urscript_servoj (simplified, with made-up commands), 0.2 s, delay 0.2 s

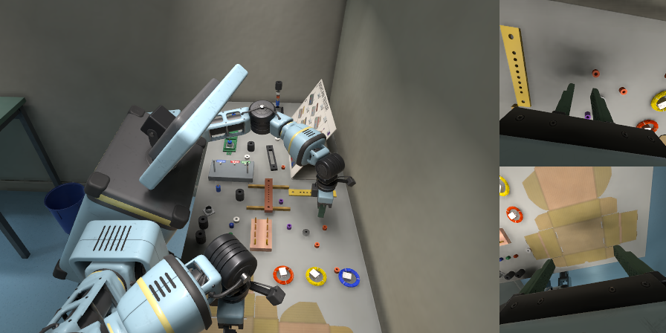R joints 33 117 23 125 126 -94 41, 341 -364 277, 0 0 -100, 0 -100 0, 110. L joints 128 22 -104 73 100 -81 44, 609 135 71, 0 0 -100, -10 -100 0, 31. Torso joints 357. Base. Camera 388 -695 983, -3 76 -65, 100 4 0
right: servoj([0.5804, 2.0334, 0.3964, 2.1766, 2.1984, -1.6359, 0.7105])
right: rq_move(0)
left: servoj([2.2301, 0.3802, -1.8150, 1.2772, 1.7430, -1.4211, 0.7716])
left: rq_move(183)
set_torso([0.357])
set_base([0.000, 0.000, 0.0000])

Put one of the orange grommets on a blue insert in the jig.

right: servoj([0.5805, 2.0333, 0.3969, 2.1768, 2.1994, -1.6358, 0.7109])
left: servoj([2.1470, 0.2683, -1.8110, 1.1180, 1.7073, -1.3825, 0.7343])
set_base([0.000, 0.000, 0.0001])
